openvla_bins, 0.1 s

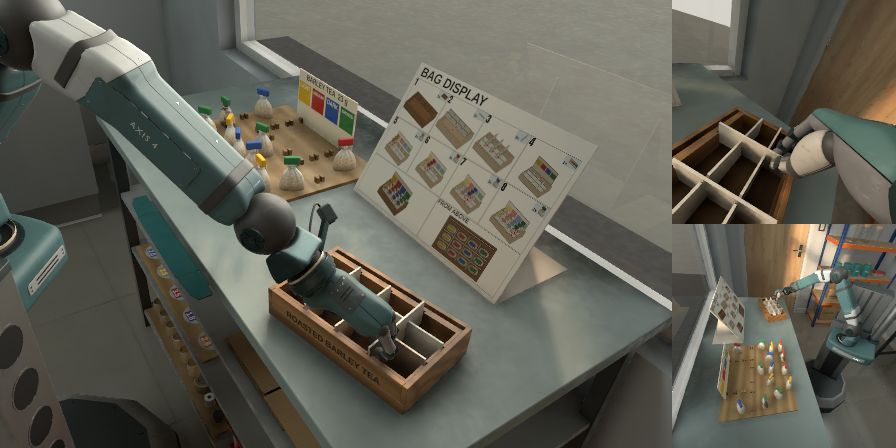R 60 163 778, 26 64 72, 73 35 -58, 0, tips 16 39 125, 22 53 126, 4 53 125. Base. Camera 642, 5 -82 -57

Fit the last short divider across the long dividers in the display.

128 130 129 128 128 128 0 128 128 128 128 128 128 128 128 128 128 128 128
